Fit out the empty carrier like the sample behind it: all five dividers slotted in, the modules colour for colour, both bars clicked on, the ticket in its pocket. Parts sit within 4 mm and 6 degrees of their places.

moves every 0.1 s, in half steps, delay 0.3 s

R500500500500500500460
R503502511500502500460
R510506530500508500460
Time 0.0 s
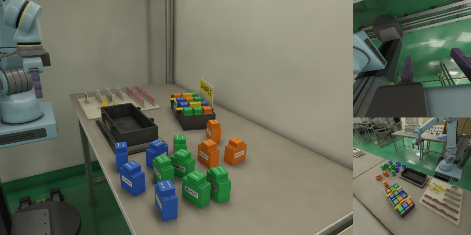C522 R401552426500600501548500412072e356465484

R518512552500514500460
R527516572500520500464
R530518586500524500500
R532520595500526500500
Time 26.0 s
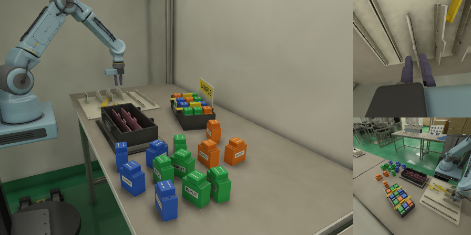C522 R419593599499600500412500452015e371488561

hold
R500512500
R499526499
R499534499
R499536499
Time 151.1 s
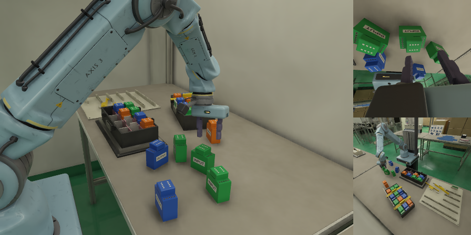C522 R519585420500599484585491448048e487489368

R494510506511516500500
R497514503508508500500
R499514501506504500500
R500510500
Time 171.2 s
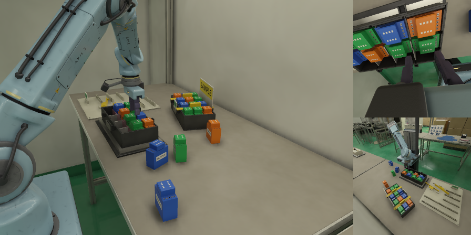C522 R458582471500600500549500413042e461487402

B500560500
B500562500
B500562500
B500562500
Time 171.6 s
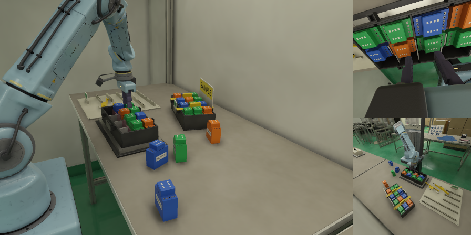C522 R446582492500600499549500413042e449487423

B500559500
B500554499
B500547499
B500539500
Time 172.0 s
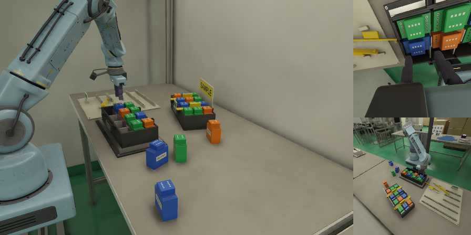C522 R433582516500600499549499413042e436487447

B500529500
B500519500
B500508500
hold
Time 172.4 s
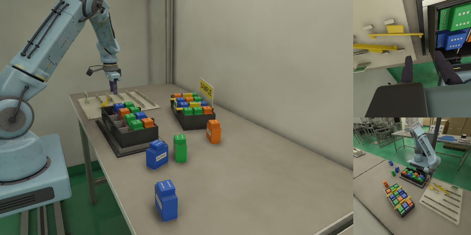C522 R425582532500600499549499413042e428487463

hold
hold
hold
hold
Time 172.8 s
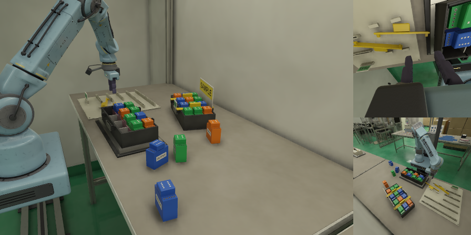C522 R424582533500600499549500413042e427487464

R517500492500502500506
R535500482
R555500470500504500500
R571500463500506500500
R584500456500506500500
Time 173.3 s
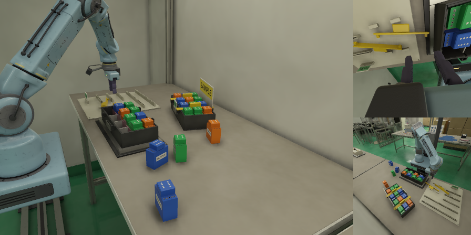C522 R426582532500600499548499412047e428487462

R589500453500506500500
R591500452500508500500
R593500452500508500500e538506462
R593502452500508500500e538508462
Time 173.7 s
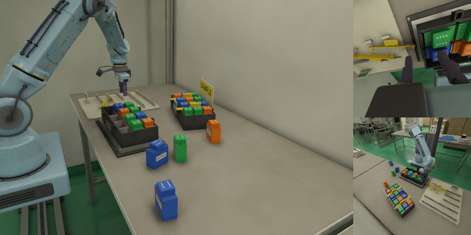C522 R443582524500600500544500410048e434486455

R593502452500506500500e535510465
R591500452500506500500e534510466
R591500452500508500500e533514468
R592500451499508499500e533516470
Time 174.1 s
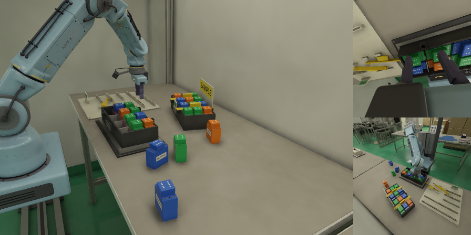C522 R463583513500600500539500408048e442488447

R592500453499506499500
R592500453500508500500
R592502451500508500500
R589500453501506499500
